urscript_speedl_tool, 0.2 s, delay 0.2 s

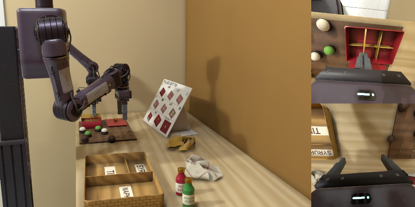R -162 389 1655, 0 100 0, -28 0 96, 110. L -375 490 2104, 0 100 0, -21 0 98, 2. Base. Camera 573, 0 20 98, 100 1 0

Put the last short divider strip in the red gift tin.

speedl(in_tool([0.000, 0.000, 0.000, 0.00, 0.00, 0.00]), a=5) # right
rq_move(0) # right
speedl(in_tool([-0.002, 0.000, 0.043, 0.00, 0.00, 0.00]), a=5) # left
rq_move(248) # left
set_base([0.000, 0.000, 0.00])
